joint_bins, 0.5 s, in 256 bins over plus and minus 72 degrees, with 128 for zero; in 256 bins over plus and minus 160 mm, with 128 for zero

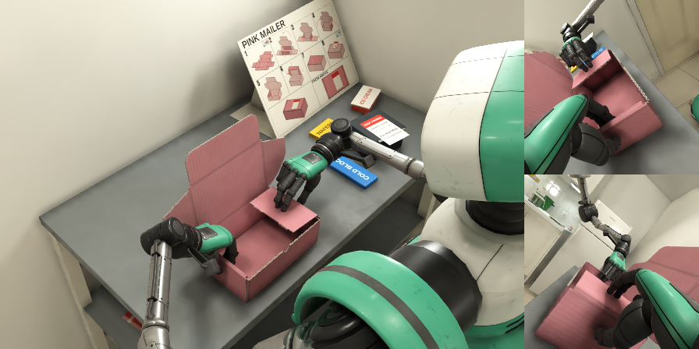R joints 34 23 -19 56 106 -92 -97, 475 -127 84, -5 64 -77, -8 77 64, 56, tips 15 12 124, 24 82 125, 6 83 125, -10 41 66, -21 39 59. L joints 42 39 -54 88 88 -62 -56, 456 89 58, 0 -9 -100, -11 99 -9, 3, tips 16 -38 122, 23 -55 124, 6 -56 124, -10 -43 56, -22 -42 51. Torso joints 378. Base. Camera -145 510 983, 55 -49 -67, -66 -75 0

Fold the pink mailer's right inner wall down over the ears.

128 130 126 131 124 130 131 79 128 130 128 128 125 128 128 125 128 128 128 127 128 128 127 128 128 128 128 128 128 128 0 128 128 128 128 128 128 128 128 128 128 128 128 128 128 128 128 128 128 128
